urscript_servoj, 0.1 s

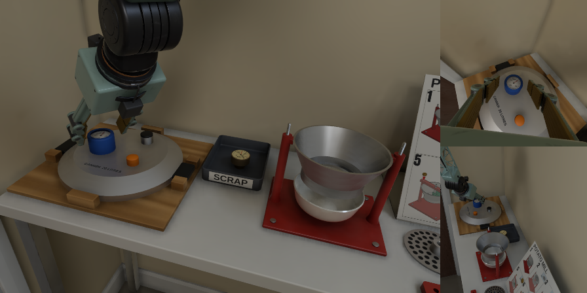R joints 34 47 110 0 -17 0, 818 -533 94, 53 -36 -77, -56 -83 0, 85. Torso joints 144. Camera 421 -17 425, 21 -84 -51, -96 -27 6
servoj([0.5947, 0.8272, 1.9135, -0.0006, -0.2987, 0.0017])
rq_move(132)
set_torso([0.144])

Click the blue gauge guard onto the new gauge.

servoj([0.5953, 0.7551, 1.9682, -0.0022, -0.2771, 0.0029])
